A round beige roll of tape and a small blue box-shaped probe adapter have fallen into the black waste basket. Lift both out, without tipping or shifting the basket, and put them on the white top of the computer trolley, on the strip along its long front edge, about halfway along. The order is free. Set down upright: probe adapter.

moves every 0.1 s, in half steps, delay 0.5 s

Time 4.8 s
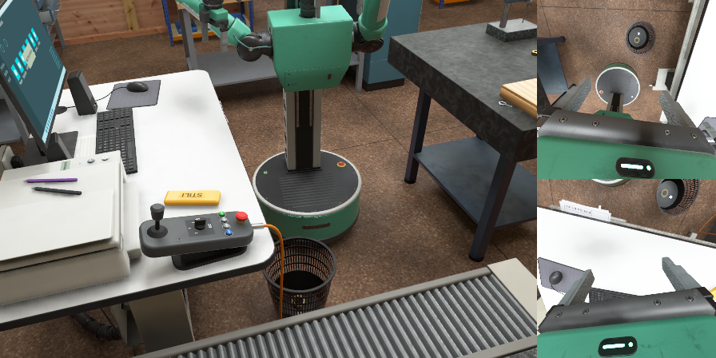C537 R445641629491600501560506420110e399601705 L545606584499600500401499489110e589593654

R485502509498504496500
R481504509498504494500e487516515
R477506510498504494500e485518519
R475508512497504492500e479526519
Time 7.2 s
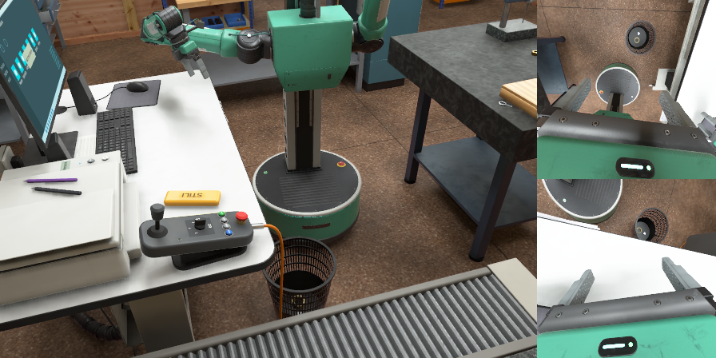C537 R429671631536593496557474422110e373653713 L545606584499600500401500489110e589593654

R557514486494478502500e505516433
R557510486494478504500e509510429
R557506488494478504500e511498433 Le496502496
R555504490494478506500e516490437
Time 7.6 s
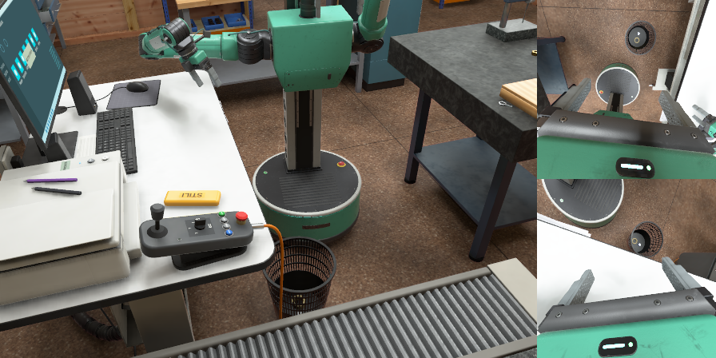C537 R438678627541591501567470432110e371665701 L545605584499600500401499489110e589593654

R558500494493476511500e520476435
R554500494493478513500e520470438
R544500497493482515500e519468449
R538498499493482515500e521464452
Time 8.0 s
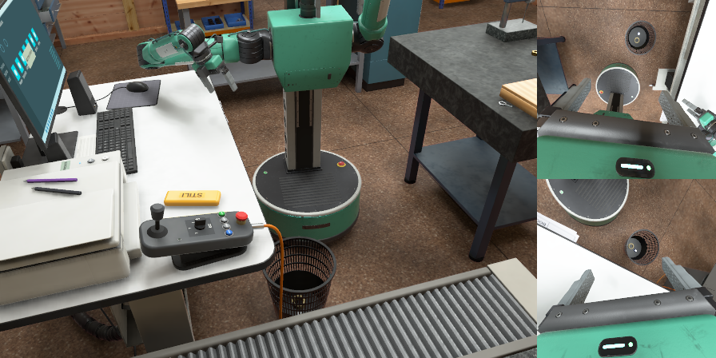C537 R451682623539592504578469445110e373669686 L545605584499600500401499489110e589593654

R534496500493482515500e521458458
R530496502493486517500e522454464
R524496502493488517500e524450470
R520496501493488517500e520452477
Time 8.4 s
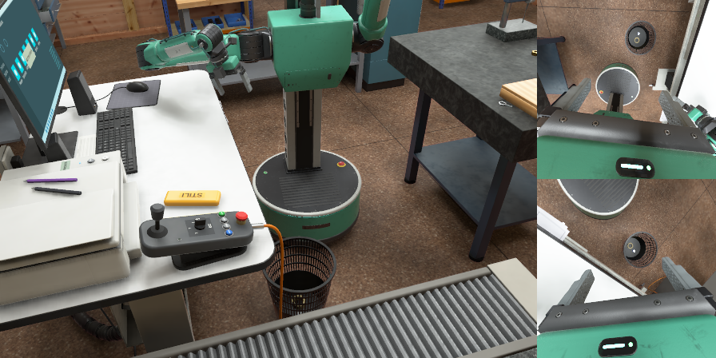C537 R462682621531595506588474460110e376664673 L545606584499600500401499489110e589593654

R516496501493490517500e521452481
R510496501493492517500e519456485
R508494501493492517500e517458489
R506494502493494515500e518458493
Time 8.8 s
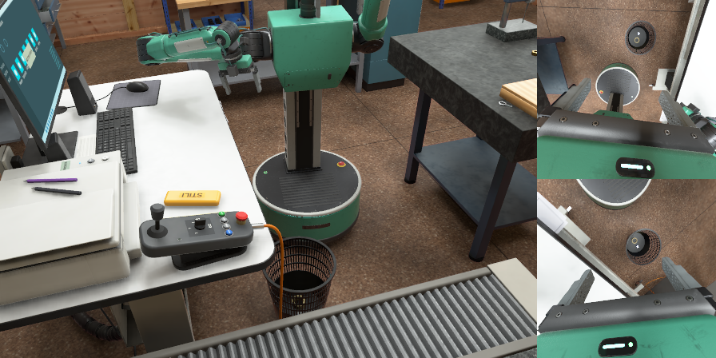C537 R469682621516599503595485474110e382652662 L545605584499600500401499489110e589593654

R502494502493496515500e516460497
R500494502495496512500e514466499
R500494502497496510500e514468501
R500494502497498510500
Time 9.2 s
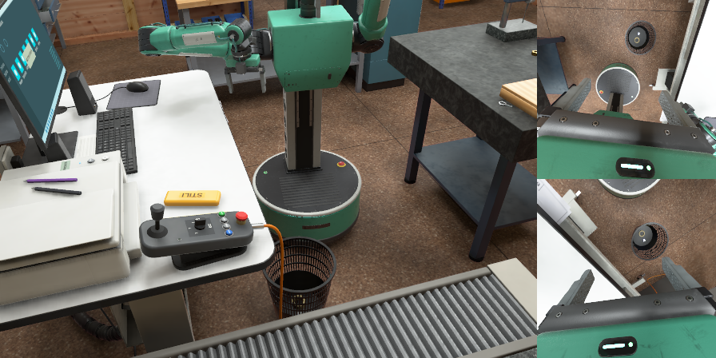C537 R471682621505600500598495480110e385644659 L545605584499600500401500489110e589593654

R500494502495498508500e510476501
R500496502496498506500
R500494502498498504500
R500496502498500504500e504490502
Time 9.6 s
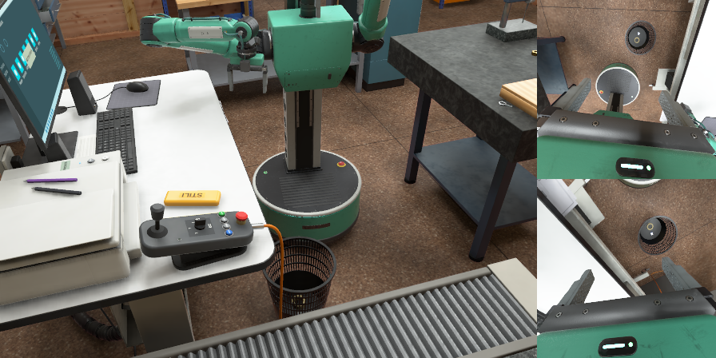C537 R472681621495600495599504484110e389636659 L545605584499600500401499489110e589593654

hold
hold
hold
hold
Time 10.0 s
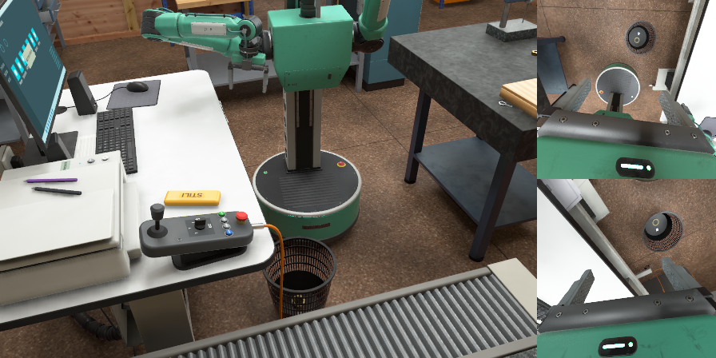C537 R471680621489599493598509485110e391630659 L545605584499600500401499489110e589593654

hold
hold
R502496504
hold
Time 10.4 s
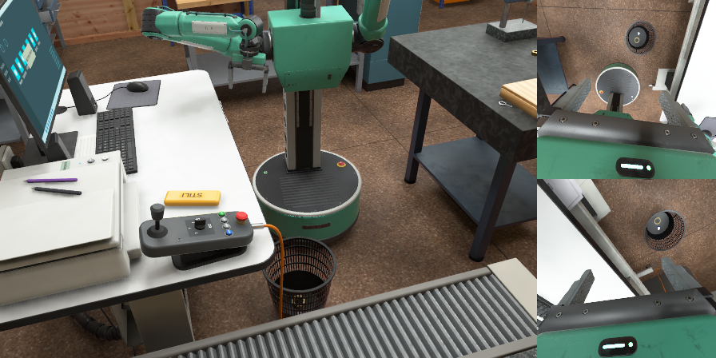C537 R471680621488599492598511485110e391629659 L545605584499600500401499489110e589593654

hold
hold
R520492505502494498479
R540486505506490498500
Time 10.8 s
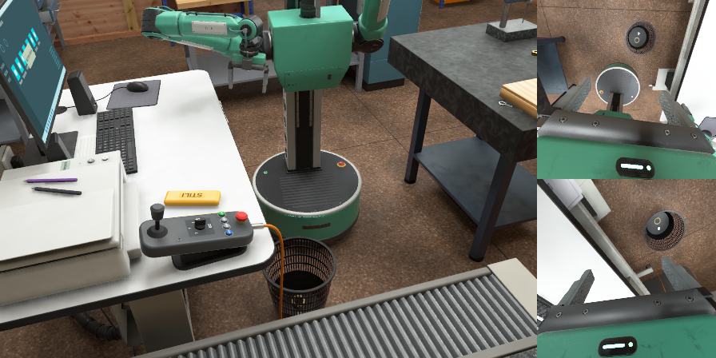C537 R471680621488599492598511485110e391629659 L545605584499600500401499489110e589593654

R569482505508486497500
R593482506510482495500e565452449
R614486502510484493500e584448440
R626494497510486493500e600454431
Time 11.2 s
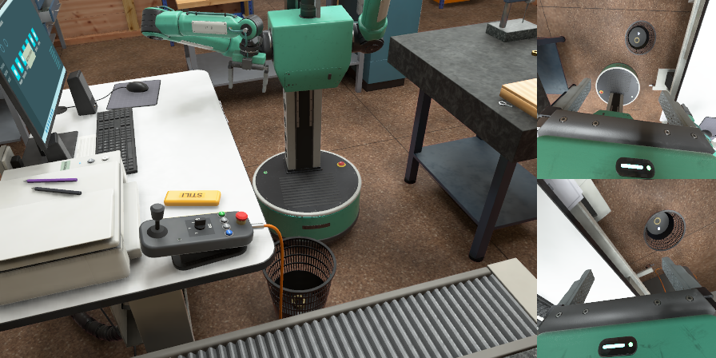C537 R472679621488599492598510485110e391629659 L545605584499600500401499489110e589593654

R632506493508492493500e609464426
R632518489508498493500e611476428
R627530485506502494500e614488434
R625542479504504496500e616500438
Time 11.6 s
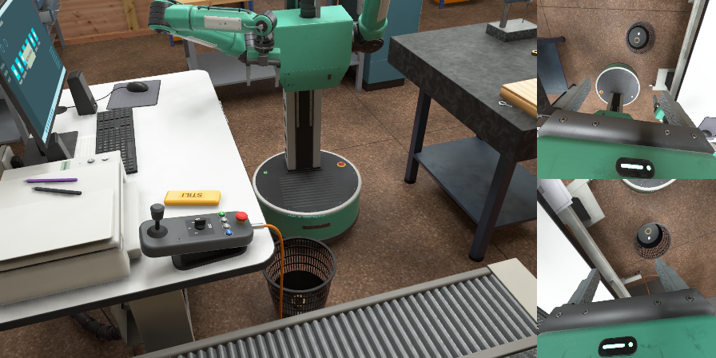C537 R492676621493600498600507499089e407618648 L545605584499600500401499489110e589593654

R617554476504506498500e614512440
R608566473502508498500e610524444
R594582467500508500500e601536449
R580594466500506500500e593546454
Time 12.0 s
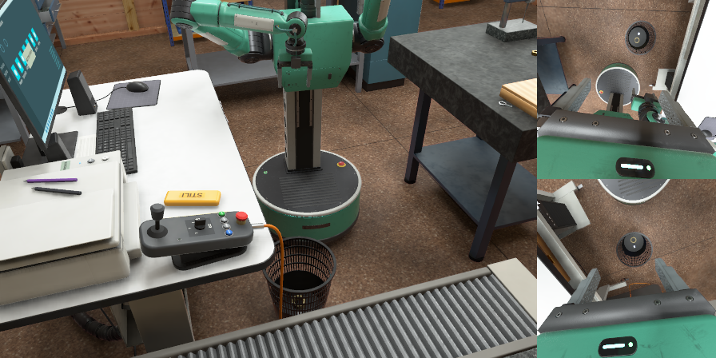C537 R520680618496600504600503502089e431612633 L545606584499600500401500489110e589593654

R562606462500502500500e577556457
R545614461e565566459
R527620458498498500500e552572462
R515622455498496502500e542578465
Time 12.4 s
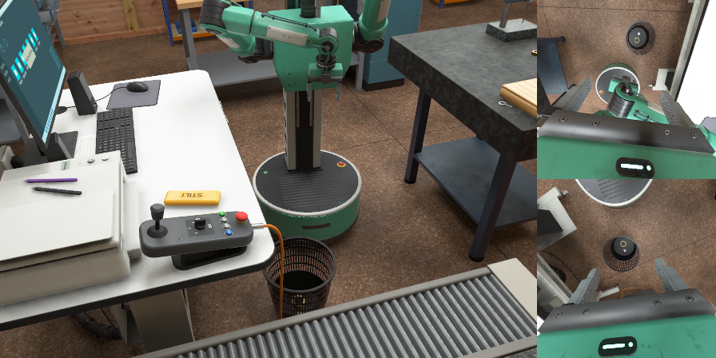C537 R544694612497600507600503498089e456616621 L545606584499600500401499489110e589593654

R505622454498494502500e534582468
R501624452500494500500e528586472
R495622450500492500500e524588476
R493620450500490500500e523592480
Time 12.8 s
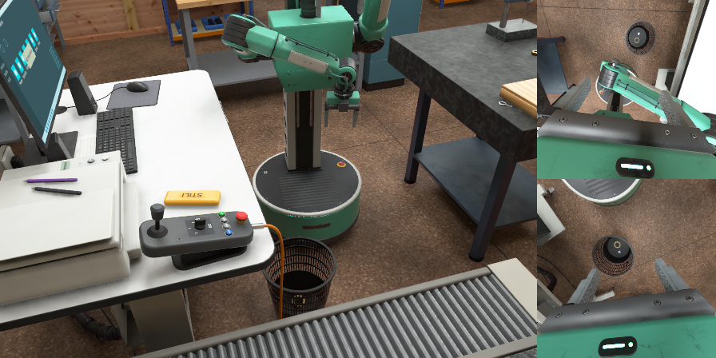C537 R554716605496600508600504497089e469625614 L545606584499600500401499489110e589593654

R490620447500490500500e521594485
R488620445502488500500e521602489
R486618445502488500500e522602495
R484618445502486500500
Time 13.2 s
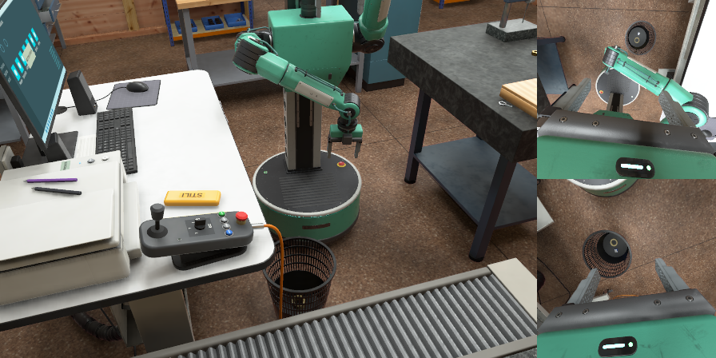C537 R556743595495600508600505502089e477642607 L545605584499600500401499489110e589593654

R482616445504484498500
R476618447504482498500
R469618450504478500500
R461616455504472500500
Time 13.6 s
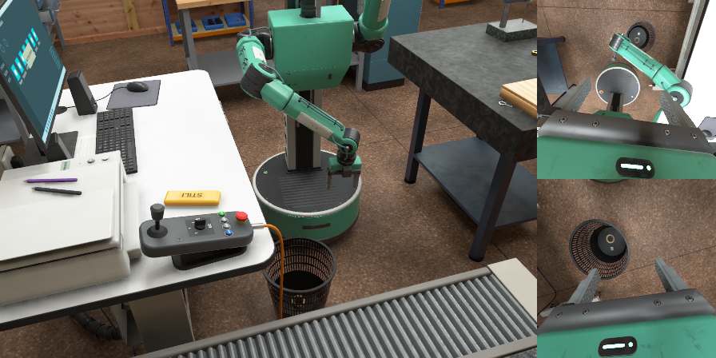C537 R554769583494599510599505511089e482663604 L545605584499600500401499489110e589593654

R446612466506464502500
R429604483506456502500
R406584508508446503500
R390566530508438505500
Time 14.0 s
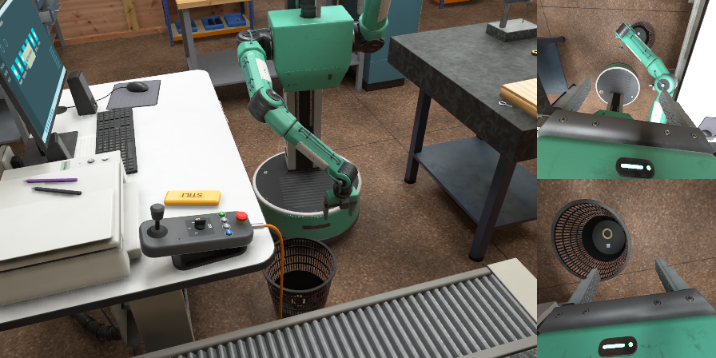C537 R550796571493599513597503523089e487687606 L545605584499600500401499489110e589593654

R399550543508442505500
R417540546508452505500
R446532534506470504500
R473528518502486502500
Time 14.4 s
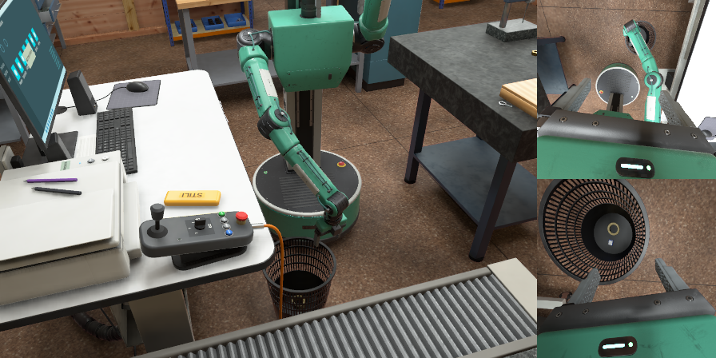C537 R535821567487598516583502556089e491713615 L545605584499600500401499489110e589593654

R491518509
R498506504500498502500
hold
hold
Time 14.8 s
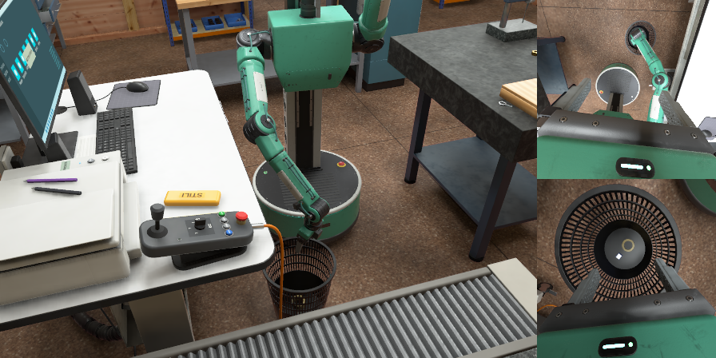C537 R517831575478596516558500582089e479715614 L545605584499600500401499489110e589593654

hold
hold
R500496500
R498496500
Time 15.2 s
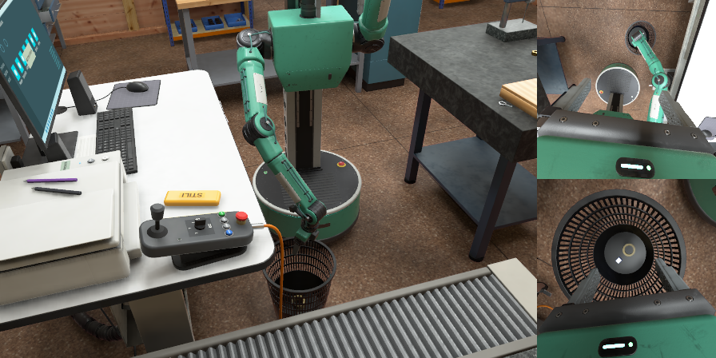C537 R516834576477596516555500583089e479717615 L545605584499600500401499489110e589593654

hold
hold
hold
R500498502
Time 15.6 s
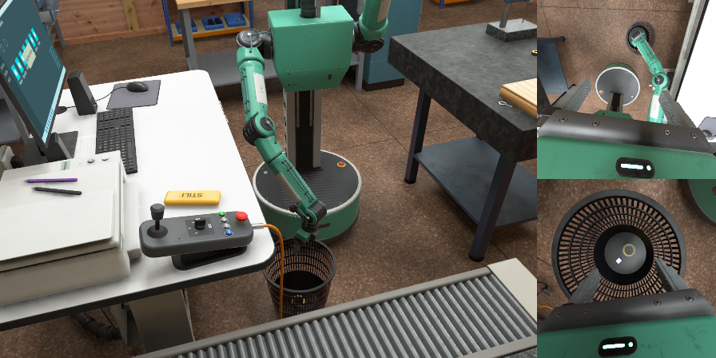C537 R516834576477596516556500583089e479717615 L545605584499600500401499489110e589593654

R500504502e500514504 L500506504e496512494
R500512502e500522504 L500514504e496520494
R500520502e502526502 L502520502e495528492
R500526502e504532502 L502526502e495536492
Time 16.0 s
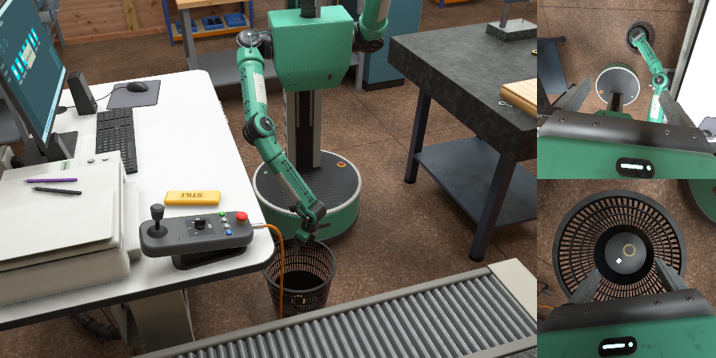C537 R515834576477596516556500583089e479717615 L545605584499600500401499489110e589593654

R500532502e504540502 L500534504e496542494
R500538502e504546504 L500540504e498544494
R500544500e509550507 L500546504e504544496
R500548502e513554509 L502550502e506544496
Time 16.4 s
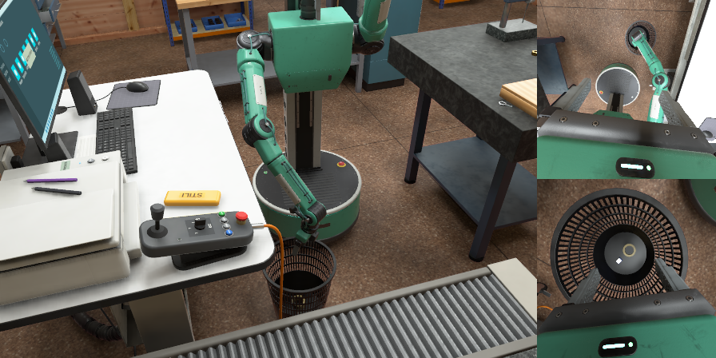C537 R515837576477596516556500583089e479721615 L545608584499600500401499489110e589596654

R500542502e508548505 L502542502e500544494
R500536500e504542502 L502536504e496544494
R500538500e504544502 L500538504e498546494
R500540502e504546504 L500540504e498546494
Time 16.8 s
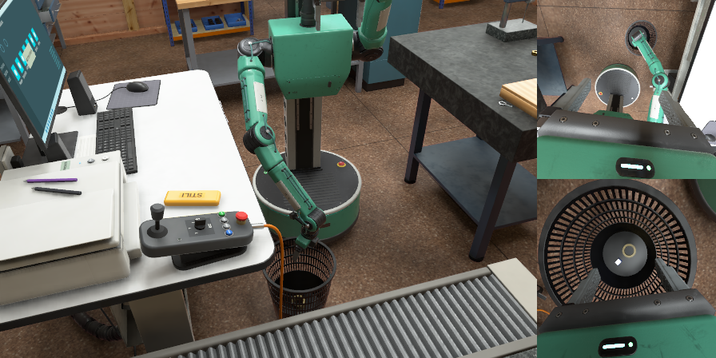C537 R515846576477596516556500583089e479730616 L545618584499600500401499489110e590604654

R500540502e504546504 L500540502e498546494
R500536500e502542502 L500538502e496544494
R500534502e500540500 L502536504e496544494
R500536500e502544502 L502538504e496546494
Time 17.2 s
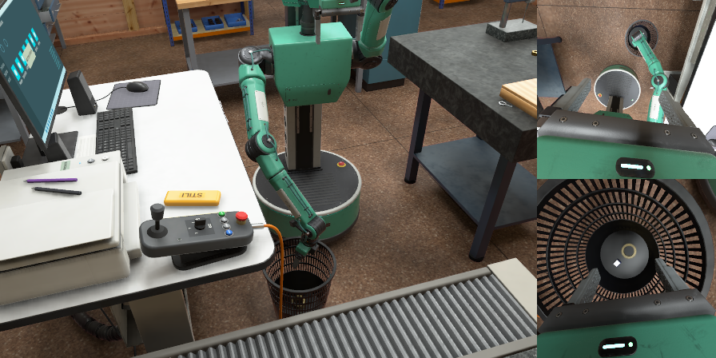C537 R516854576477596516556500583089e480737616 L545626584499600500401499489110e590611655

R500540500e504548504 L500542502e498546494
R500540502e504546504 L500540502e498546494
R500536502e502542502 L500538504e496546494
R500538502e504544502 L500540504e498546494
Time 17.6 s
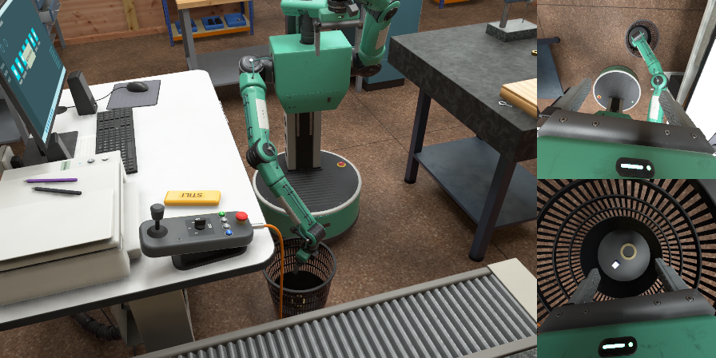C537 R516864576477596516556500583089e480748616 L545636584499600500401499489110e590622654

R498538500e504544502 L500540502e498546494
R500538500e504544502 L502538502e496544494
R500536500e502542502 L502536504e494546494
R500538502e502546502 L500538504e496546494
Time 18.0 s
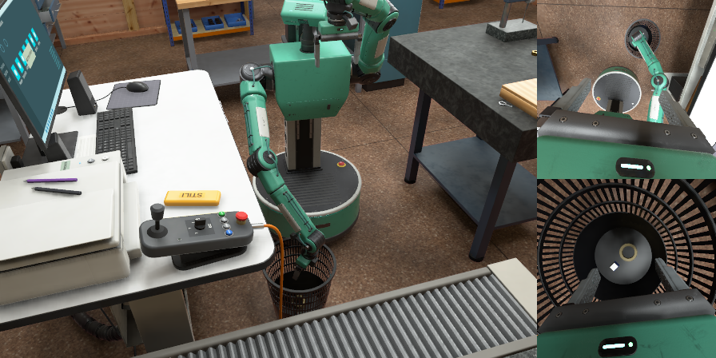C537 R516873576477596516556500583089e480755616 L545644584499600500401499489110e590629654

R500538502e502544502 L500538502e496546494
R500540502e504546504 L500540502e498544494
R500538500e504544502 L500540502e498544496
R500538500e504544502 L500540502e498544496
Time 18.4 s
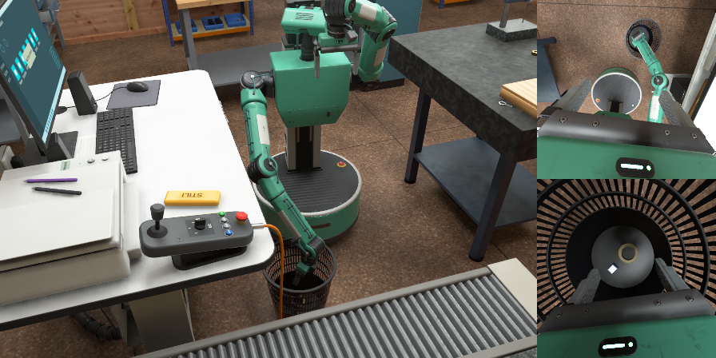C537 R516882576477596516556500583089e480764616 L545653584499600500401499489110e590638654

R500538500e504544502 L500538504e500544496
R500538502e502544502 L500538504e500544494
R500536502e502544502 L502538502e498544494
R500536500e502542502 L502538502e496544494
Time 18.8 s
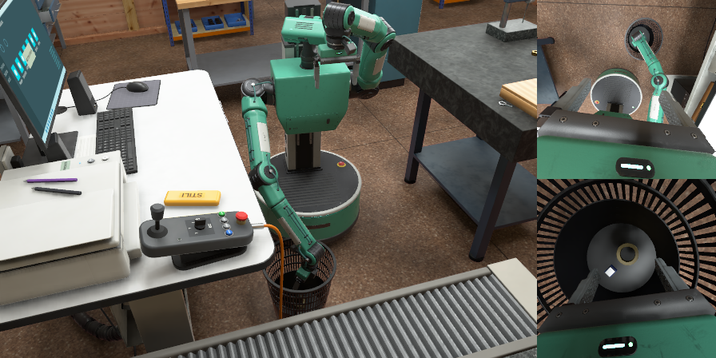C537 R516891576477596516556500583089e480773616 L545662584499600500401499489110e590647654

R500538500e502542502 L500538502e496544496
R500536500e502542502 L500538504e496544494
R500536502e502544502 L500538504e498546494
R498538502e502544502 L500538502e498546494
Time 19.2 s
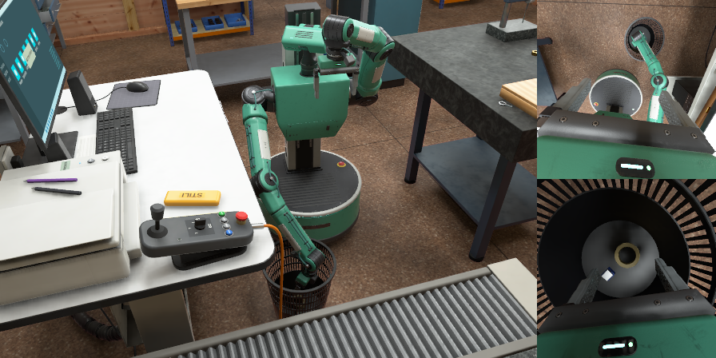C537 R516899576477596516556500583089e480782616 L545671584499600500401499489110e590655654

R500538500e502542502 L500538502e496544494
R500534500e500540500 L500536502e494546494
R500528500e496534496 L500530502e490546495
R500522500e496528496 L500522502e488540495
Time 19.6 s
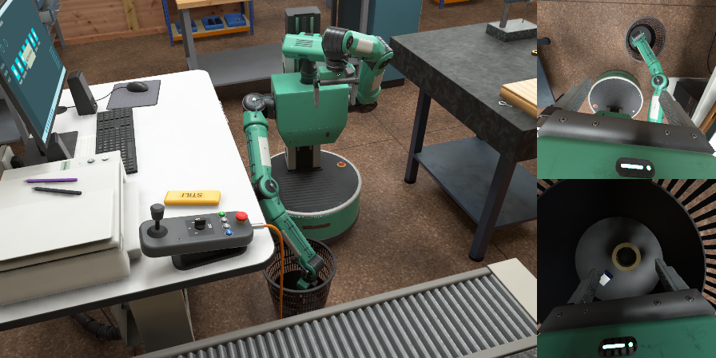C537 R516908576477596516556500583089e480791616 L545680584499600500401499489110e590664654

R500514502e500522500 L500514502e492528495
R500506502e502514502 L500508504e498514496
R500502500e504508504
hold
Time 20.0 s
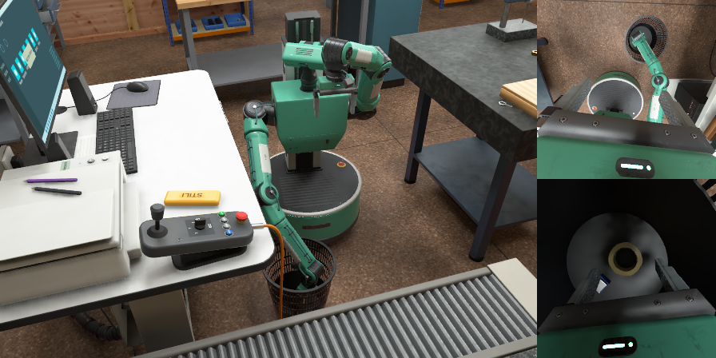C537 R516916576477596516556500583089e480799616 L545688584499600500401499489110e590674654

hold
R494504504
R487512511
R485524511
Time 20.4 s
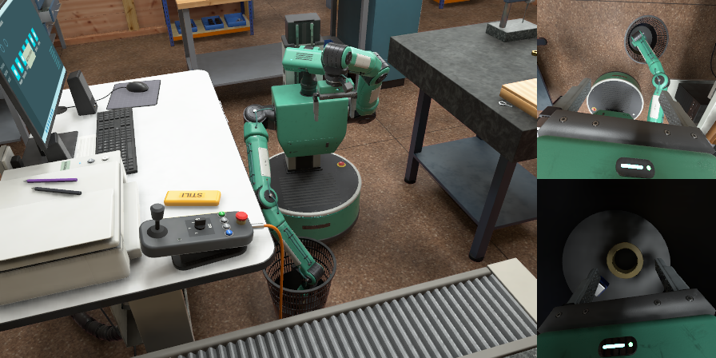C537 R516919576477596516556500583089e479803615 L545691584499600500401499489110e588679654

R489532509
R494530504
R498522502
R500510502
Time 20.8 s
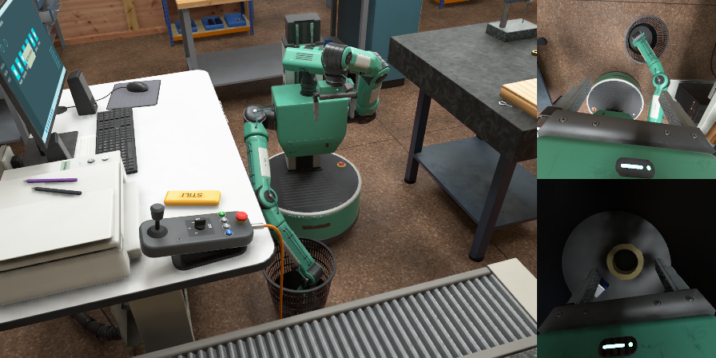C537 R515920576477596516556500583089e478804615 L545691584499600500401499489110e588679654

hold
hold
R500498500500502500460
R500498500500502500460
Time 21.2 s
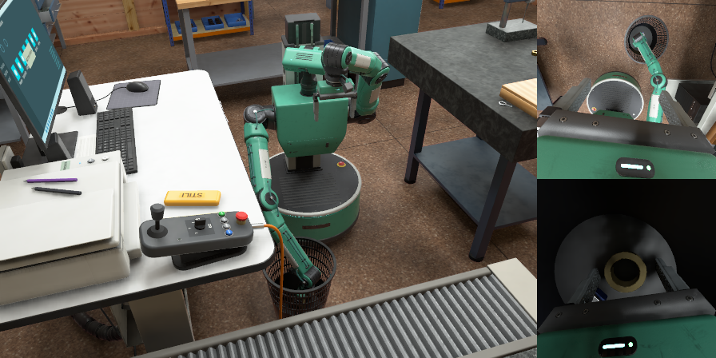C537 R513927578477596516556500583089e480809619 L545691584499600500401499489110e588679654

R500500500500500500460
R498498500500498500460
R498498502500500500490
R500498502500500500490
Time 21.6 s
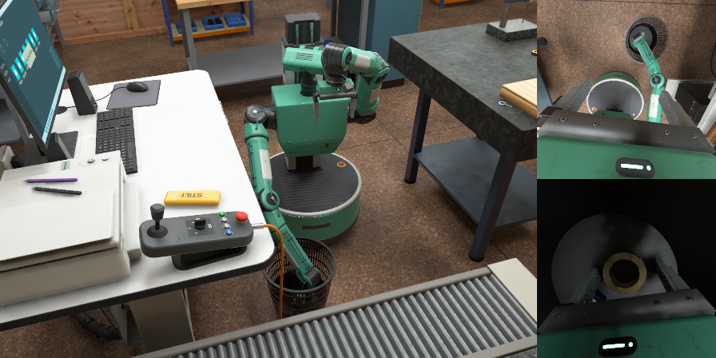C537 R513928578477596516556500583089e480810619 L545691584499600500401499489110e588679654

R500498502500500500490
hold
hold
hold
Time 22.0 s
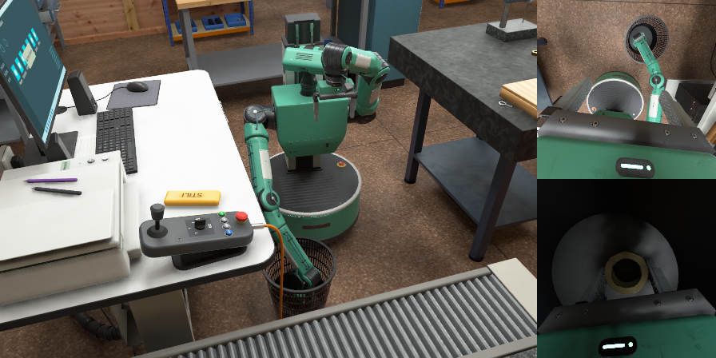C537 R513928578477596516556500583062e480810619 L545691584499600500401499489110e588679654

hold
R500496500 L500496502
R500488500e506492502 L500490502e500494496
R500478500e506480502 L500478502e502480496
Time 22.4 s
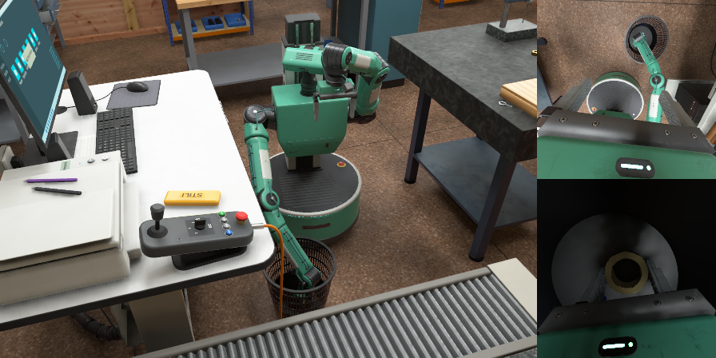C537 R513928578477596516556500583062e480810619 L545691584499600500401499489110e588679654

R500466500e506470504 L502466504e502470496
R500458502e502462502 L502458502e498466496
R500448500e496454498 L500450502e489464493
R500446500e496454496 L500448502e486462497
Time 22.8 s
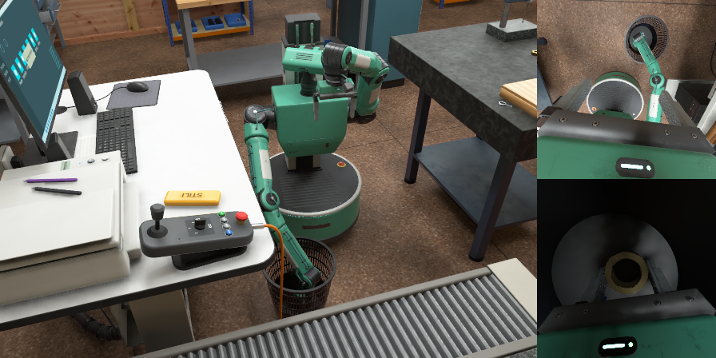C537 R513927578477596516556500583062e480810619 L545691584499600500401499489110e588679654

R500450500e498458498 L500452502e488460501
R500456502e502462502 L500456502e494462498
R500456500e504462502 L500458502e498462496
R500456500e504462502 L500458502e498462496
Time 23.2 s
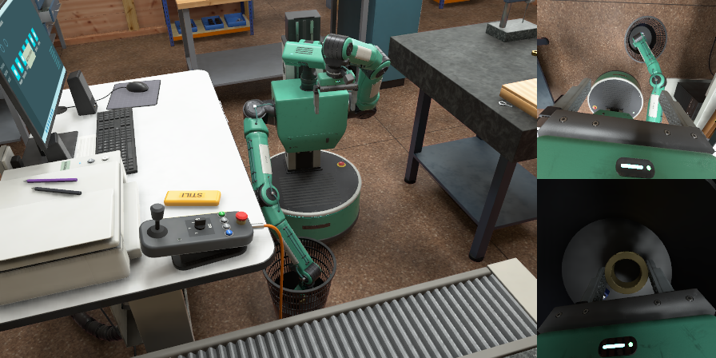C537 R513919578477596516556500583062e480803618 L545683584499600500401499489110e588673654

R500454500e502460502 L500456504e496462496
R500458502e504464504 L500460504e504464494
R500458500e504464504 L500460502e502464494
R500458502e504464504 L502458502e498464494
